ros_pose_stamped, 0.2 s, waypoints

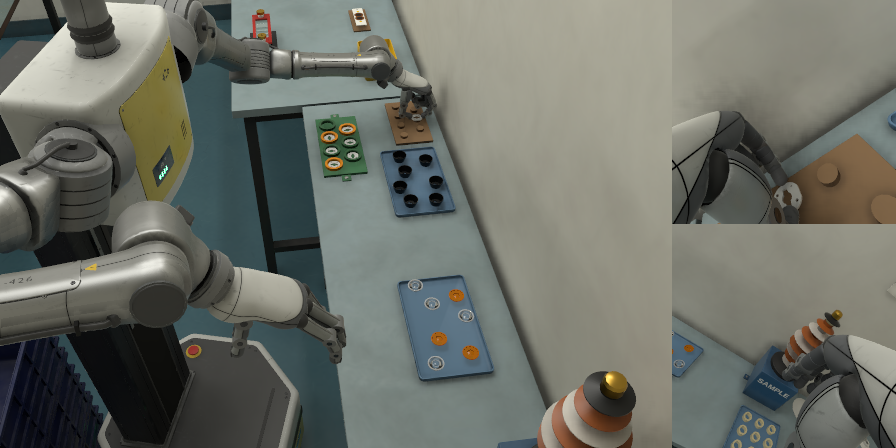R 419 -376 1241, 5 1 -100, 98 18 5, 104, tips 9 -10 133, 25 112 135, 7 113 135, -11 113 131. L 527 700 820, 7 -5 -100, -96 -26 -5, 12, tips 16 -30 123, 18 -69 125, 7 -47 80, -11 -44 71. Base. Camera 577 -823 1920, -14 69 -71, 99 16 -3
right_pose: {position: {x: 0.4186, y: -0.3762, z: 1.2413}, orientation: {x: 0.640, y: 0.768, z: 0.019, w: 0.018}}
right_gripper: {position: 0.1037}
right_thumb: {thumb_x: 0.0088, thumb_y: -0.0100, thumb_z: 0.1331}
right_index: {index_x: 0.0249, index_y: 0.1123, index_z: 0.1349}
right_middle: {middle_x: 0.0065, middle_y: 0.1127, middle_z: 0.1353}
right_ring: {ring_x: -0.0114, ring_y: 0.1131, ring_z: 0.1313}
left_pose: {position: {x: 0.5266, y: 0.6998, z: 0.8203}, orientation: {x: -0.793, y: 0.607, z: -0.043, w: 0.001}}
left_gripper: {position: 0.0116}
left_thumb: {thumb_x: 0.0163, thumb_y: -0.0302, thumb_z: 0.1225}
left_index: {index_x: 0.0183, index_y: -0.0693, index_z: 0.1247}
left_middle: {middle_x: 0.0069, middle_y: -0.0467, middle_z: 0.0800}
left_ring: {ring_x: -0.0112, ring_y: -0.0435, ring_z: 0.0714}
base: {forward: 0.0000, left: 0.0000, turn_left: 0.000}

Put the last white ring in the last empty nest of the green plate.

right_pose: {position: {x: 0.4188, y: -0.3758, z: 1.2413}, orientation: {x: 0.640, y: 0.768, z: 0.019, w: 0.018}}
left_pose: {position: {x: 0.5267, y: 0.6996, z: 0.8213}, orientation: {x: -0.793, y: 0.607, z: -0.043, w: 0.001}}
left_gripper: {position: 0.0000}
left_thumb: {thumb_x: 0.0163, thumb_y: -0.0337, thumb_z: 0.1211}
left_index: {index_x: 0.0184, index_y: -0.0648, index_z: 0.1222}
left_middle: {middle_x: 0.0069, middle_y: -0.0467, middle_z: 0.0764}
left_ring: {ring_x: -0.0111, ring_y: -0.0435, ring_z: 0.0684}
